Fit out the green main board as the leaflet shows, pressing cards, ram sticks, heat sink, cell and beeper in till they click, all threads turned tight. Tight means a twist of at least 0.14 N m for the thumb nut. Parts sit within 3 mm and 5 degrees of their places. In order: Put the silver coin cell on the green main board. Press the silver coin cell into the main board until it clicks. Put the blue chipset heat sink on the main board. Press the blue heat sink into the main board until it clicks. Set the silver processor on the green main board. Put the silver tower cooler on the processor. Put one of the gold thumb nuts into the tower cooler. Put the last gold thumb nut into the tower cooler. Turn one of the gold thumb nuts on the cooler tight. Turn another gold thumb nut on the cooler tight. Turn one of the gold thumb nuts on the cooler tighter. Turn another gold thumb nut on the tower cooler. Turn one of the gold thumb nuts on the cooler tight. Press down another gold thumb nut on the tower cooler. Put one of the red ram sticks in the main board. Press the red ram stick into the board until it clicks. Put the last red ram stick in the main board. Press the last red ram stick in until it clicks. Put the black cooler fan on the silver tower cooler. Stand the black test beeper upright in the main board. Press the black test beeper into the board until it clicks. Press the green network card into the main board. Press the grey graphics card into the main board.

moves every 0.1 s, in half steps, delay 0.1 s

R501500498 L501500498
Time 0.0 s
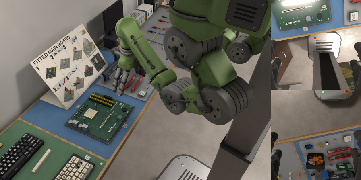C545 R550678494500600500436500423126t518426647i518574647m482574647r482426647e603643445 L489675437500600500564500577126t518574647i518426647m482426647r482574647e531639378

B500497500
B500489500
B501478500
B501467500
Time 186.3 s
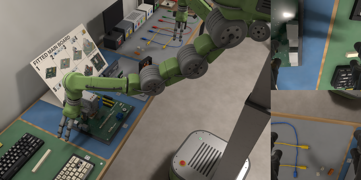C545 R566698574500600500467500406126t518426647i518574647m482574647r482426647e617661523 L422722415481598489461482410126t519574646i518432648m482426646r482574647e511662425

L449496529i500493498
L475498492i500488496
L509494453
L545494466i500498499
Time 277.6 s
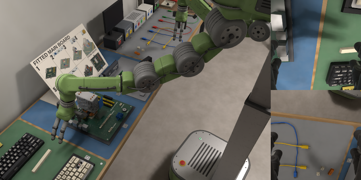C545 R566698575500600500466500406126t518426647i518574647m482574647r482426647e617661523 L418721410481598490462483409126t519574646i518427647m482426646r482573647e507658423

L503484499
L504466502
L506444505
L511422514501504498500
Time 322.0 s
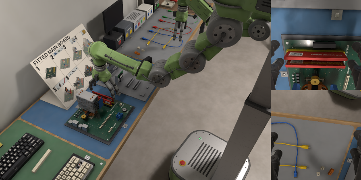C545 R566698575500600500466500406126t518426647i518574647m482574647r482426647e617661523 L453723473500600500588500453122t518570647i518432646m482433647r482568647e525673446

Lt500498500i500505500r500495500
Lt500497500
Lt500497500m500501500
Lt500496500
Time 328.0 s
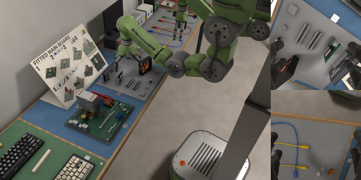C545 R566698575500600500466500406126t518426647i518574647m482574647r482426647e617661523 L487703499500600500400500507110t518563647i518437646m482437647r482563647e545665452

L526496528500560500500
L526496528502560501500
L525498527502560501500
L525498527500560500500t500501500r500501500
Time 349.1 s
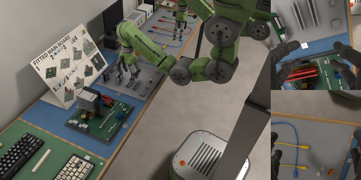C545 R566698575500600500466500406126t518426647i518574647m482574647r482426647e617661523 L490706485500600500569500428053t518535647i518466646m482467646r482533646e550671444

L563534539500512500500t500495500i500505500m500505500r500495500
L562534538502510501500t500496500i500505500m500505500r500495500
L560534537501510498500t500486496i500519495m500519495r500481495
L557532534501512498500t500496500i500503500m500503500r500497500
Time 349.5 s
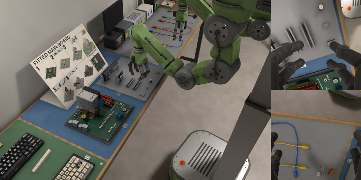C545 R566698575500600500466500406126t518426647i518574647m482574647r482426647e617661523 L503713494500600500563500422035t518527646i518476645m482476645r482524645e556677444

L555530533501512498500t500493498i500509498m500509498r500491498
L552530531500510500500t500485496i500519493m500519493r500481493
L548530530500508500500t500498501i500499502m500498502r500502502
L546530529503508499500t500498501i500503501m500502501r500498501
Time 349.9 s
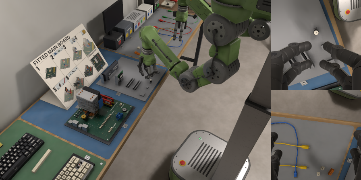C545 R566698575500600500466500406126t518426647i518574647m482574647r482426647e617661523 L514720501500600499557500418007t518514643i518491642m482491642r482509642e560682444

L542528524503508499500t500508503i500487505m500487505r500513505
L533520518500506500500
L523514511
L513506506
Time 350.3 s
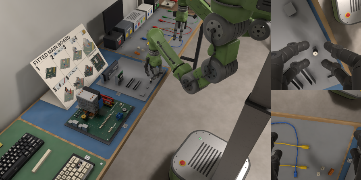C545 R566698575500600500466500406126t518426647i518574647m482574647r482426647e617661523 L522726505500600499553500415027t518522646i518479646m482479646r482521646e563684444

hold
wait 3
L501500498
L499500497
hold
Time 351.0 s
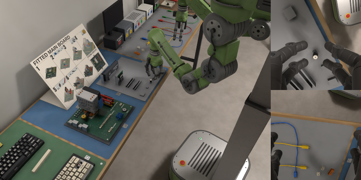C545 R566698575500600500466500406126t518426647i518574647m482574647r482426647e617661523 L522726506500600499553500415028t518522646i518478647m482478647r482522647e563684444

hold
hold
L499506497
L499514497503502499500
L499522497
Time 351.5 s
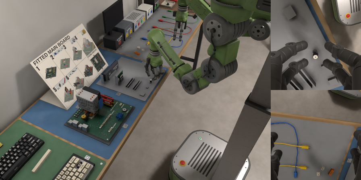C545 R566698575500600500466500406126t518426647i518574647m482574647r482426647e617661523 L521727505500600500553500415028t518522646i518478647m482478647r482522647e563685443

L499526497
L499522497
L499514497
L501508498
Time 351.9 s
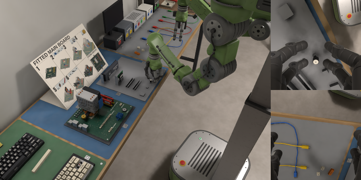C545 R566699575500600500466500406126t518426647i518574647m482574647r482426647e617661523 L521732505500600500552500415028t518522646i518478647m482478647r482522647e563686443

hold
hold
L501498498t500498500i500503500m500503500r500497500
Lt500496500i500505500m500505500r500495500
hold
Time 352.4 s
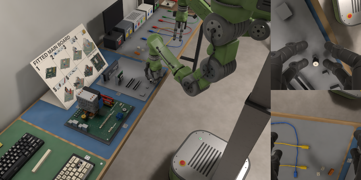C545 R566699575500600500466500406126t518426647i518574647m482574647r482426647e617661523 L521732505500600501552500415022t518519646i518481647m482481647r482519647e563686442

Lt500496500i500505500m500505500r500495500
Lt500496500i500505500m500505500r500495500
Li500505500m500505500r500495500
Lt500496501i500505500m500505500r500495500
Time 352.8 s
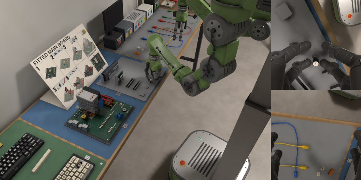C545 R566698575500600500466500406126t518426647i518574647m482574647r482426647e617661523 L521732505500600501552500415013t518515646i518486647m482487647r482513647e563686442

Lt500496501i500505500m500505500r500495500
Lt500496500i500505500m500501500r500499500
Lt500494500i500505500
Lt500494500i500505500m500500499r500500499
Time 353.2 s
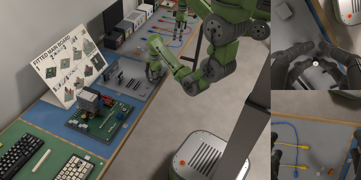C545 R566698575500600500466500406126t518426647i518574647m482574647r482426647e617661523 L521732505500600501552500415001t518509647i518492647m482487647r482513647e563686442

Lt500495500i500505500
L501498498t500499499i500502499m500504499r500496499
L501494498t500496497i500507496m500509497r500490497
L501490498t500497498i500505497m500508498r500492498
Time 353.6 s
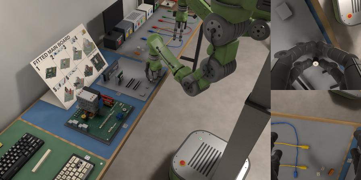C545 R566699575500600500466500406126t518426647i518574647m482574647r482426647e617661523 L521732505500600501552500415000t518507646i518494646m482488647r482512647e563686442

L501480498t500498499i500504498m500506498r500494498
L501470498
L501470498
L501476498
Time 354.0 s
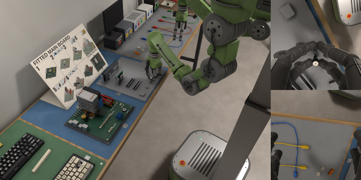C545 R566698575500600500466500406126t518426647i518574647m482574647r482426647e617661523 L521727505500600501552501415000t518507646i518494646m482488647r482512647e563685443

L501486498
hold
hold
hold
L494498490
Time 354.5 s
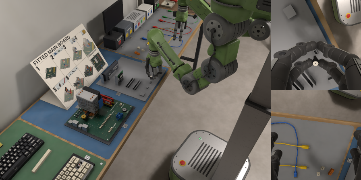C545 R566699575500600500466500406126t518426647i518574647m482574647r482426647e617661523 L521725505500600501552500415000t518507646i518494646m482488647r482512647e563684443

L484496479
L467492462
L452488446
L441484434
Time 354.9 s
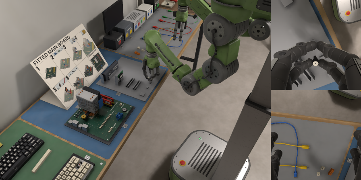C545 R566699575500600500466500406126t518426647i518574647m482574647r482426647e617661523 L514724498500600501552501415000t518507646i518494646m482488647r482512647e562684441

L433484426
L431484423500498500500
L431486421
L431488423500500500500
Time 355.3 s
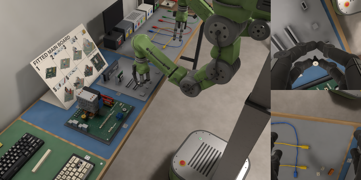C545 R566698575500600500466500406126t518426647i518574647m482574647r482426647e617661523 L498720480501600502553501415000t518507646i518494646m482488647r482512647e559682438

L431492423
L433502426
L438512430
L449520445
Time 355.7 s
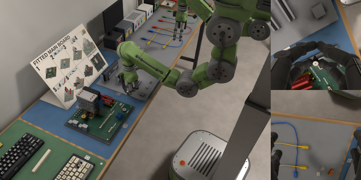C545 R566698575500600500466500406126t518426647i518574647m482574647r482426647e617661523 L483722465501600502553501415000t518507646i518494646m482488647r482512647e552681436

L462524460
L481522475
L494514490
L501506498
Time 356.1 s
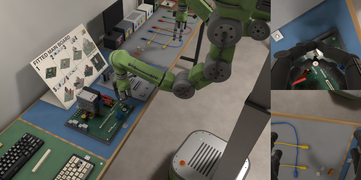C545 R566698575500600500466500406126t518426647i518574647m482574647r482426647e617661523 L479726460501600502553501415000t518507646i518494646m482488647r482512647e550682436

hold
L503500499
hold
hold
L503506499503500499500
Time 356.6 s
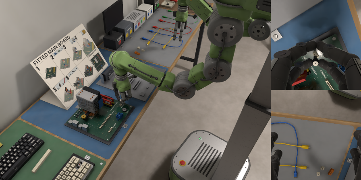C545 R566698575500600500466500406126t518426647i518574647m482574647r482426647e617661523 L479726460501600502553501415000t518507646i518494646m482488647r482512647e550682435

L503514499504498497500
L503516499
L500512500i500503499
L503508499
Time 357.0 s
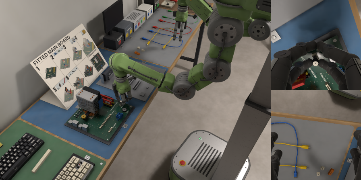C545 R566698575500600500466500406126t518426647i518574647m482574647r482426647e617661523 L479729460502600503554501416000t518507646i518494646m482488647r482512647e550682435

hold
hold
hold
Lt500499499i500502498m500504498r500495498
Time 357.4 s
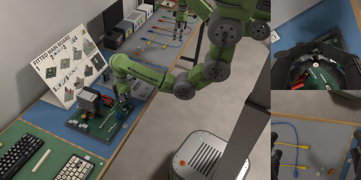C545 R566698575500600500466500406126t518426647i518574647m482574647r482426647e617661523 L479729460502600503554502416000t518507646i518494646m482488646r482512647e550683435

Lt500504500i500496500m500500499r500500499
Lt500510500i500489500m500495500r500505500
Lt500511501i500487501m500493501r500507501
Li500490501m500493501r500507501
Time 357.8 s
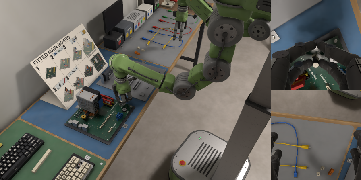C545 R566698575500600500466500406126t518426647i518574647m482574647r482426647e617661523 L479730460502600503554501416009t518514646i518489646m482486646r482514646e550683435

Lm500496500r500504500
Lt500501500
hold
L502494501
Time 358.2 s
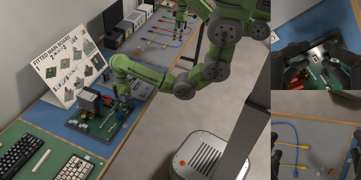C545 R566698575500600500466500406126t518426647i518574647m482574647r482426647e617661523 L479730460502600503553501416022t518519647i518481647m482481646r482519647e550683435

L502486501499500502500
L503480499496500503500
L503478499495500502500
L503484499
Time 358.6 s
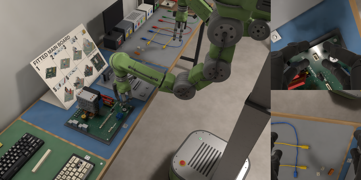C545 R566698575500600500466500406126t518426647i518574647m482574647r482426647e617661523 L479726460501600501553500415022t518519647i518481647m482481646r482519646e550682436

L503492499499500502500
hold
hold
Lt500495500i500505500m500504500r500495500
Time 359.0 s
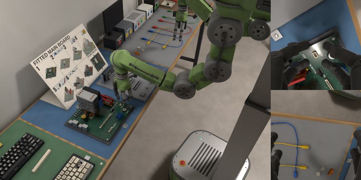C545 R566698575500600500466500406126t518426647i518574647m482574647r482426647e617661523 L480725460500600501553500415022t518519647i518481647m482481646r482519646e550682436

hold
Lt500495500i500506500m500504500
Lt500495500i500506500m500504500r500495500
Lt500495500i500506500m500504500r500495500
